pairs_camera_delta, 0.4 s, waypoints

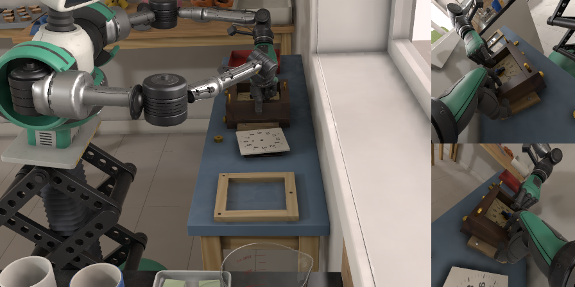R 124 -103 1552, 7 81 58, 8 -58 81, 20, tips 17 23 107, 17 71 108, 7 44 74, -10 40 66, -21 39 60. L 139 -175 1687, 6 93 36, 10 -36 93, 20, tips 17 -22 107, 17 -72 108, 7 -43 73, -10 -40 66, -21 -39 60. Base. Camera 1552, -7 -88 -47

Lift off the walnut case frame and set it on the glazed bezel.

R: position x=+0 y=+0 z=+1 rotation rx=+0.0 ry=-0.4 rz=-0.2 grip=-7 thumb thumb_x=+1 thumb_y=+5 thumb_z=+0 index index_x=+1 index_y=-5 index_z=+0 middle middle_x=+0 middle_y=+0 middle_z=+0 ring ring_x=+0 ring_y=+0 ring_z=+0 little little_x=+1 little_y=+0 little_z=-1 | L: position x=+0 y=+0 z=+2 rotation rx=+0.0 ry=-0.6 rz=+0.1 grip=-7 thumb thumb_x=+0 thumb_y=-5 thumb_z=+0 index index_x=+1 index_y=+5 index_z=+0 middle middle_x=-1 middle_y=-1 middle_z=+1 ring ring_x=+0 ring_y=+0 ring_z=+0 little little_x=+0 little_y=+0 little_z=+0 | base forward=+0 left=+0 turn_left=+0.0
